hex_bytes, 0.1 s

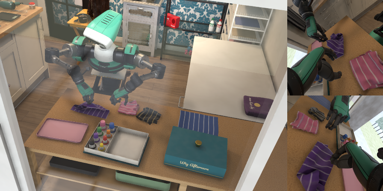R -271 1093 1397, -1 100 0, 80 0 -60, 0, tips 16 41 125, 24 47 124, 9 51 126, -10 43 56, -22 42 51. L -76 1086 1389, 3 100 0, 99 -3 -11, 50, tips 15 -14 124, 23 -79 125, 6 -79 125, -10 -40 66, -21 -39 59. Base. Camera 1993, 4 59 81, 100 -7 0

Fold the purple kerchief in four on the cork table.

8677CB7D37F67EE856FFF8008008008008008008008008008008008008008008007D37CF8137EF7FF82C7BF800800800800800800800800800800800800800800800800800800
